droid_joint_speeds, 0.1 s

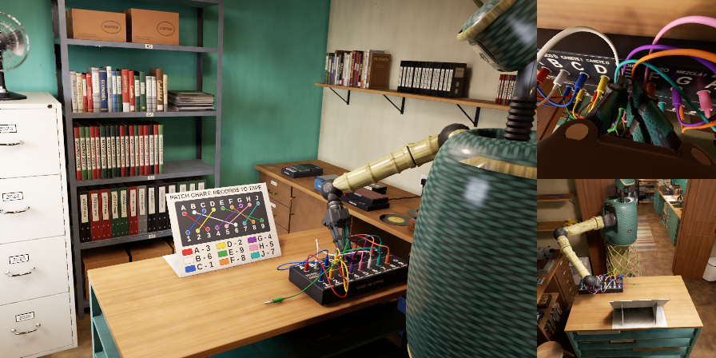R joints 112 71 38 92 -49 -84 -134, 554 -527 920, -48 44 -76, -66 -75 -1, 12. Torso joints 749. Camera 12 920 1575, 50 -82 -26, -84 -53 5

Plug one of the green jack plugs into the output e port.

[-0.11, -0.09, 0.01, -0.16, 0.19, -0.13, -0.09, 1.00, 0.000]
